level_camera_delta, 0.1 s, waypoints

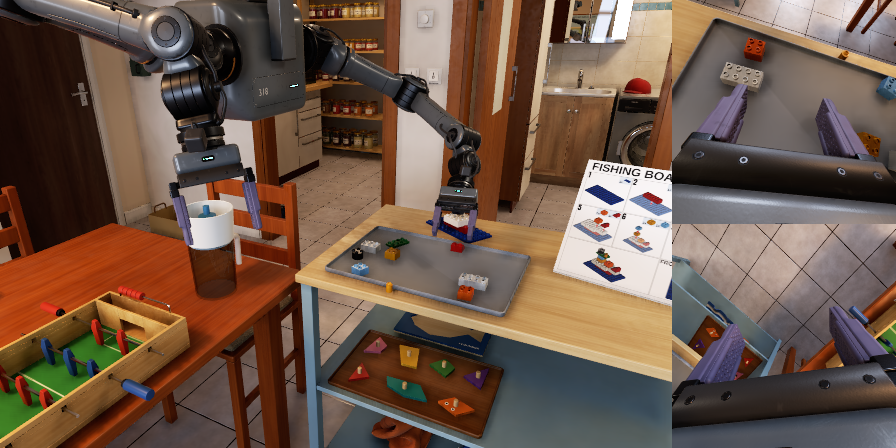R -179 283 678, 18 95 -25, -92 7 -38, 94. L 286 486 1117, -28 63 -72, -93 1 36, 76. Base. Camera 591, -1 38 93, 100 2 0

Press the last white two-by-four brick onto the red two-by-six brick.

R500500500500500500500 L487518458500512500500 B500500500
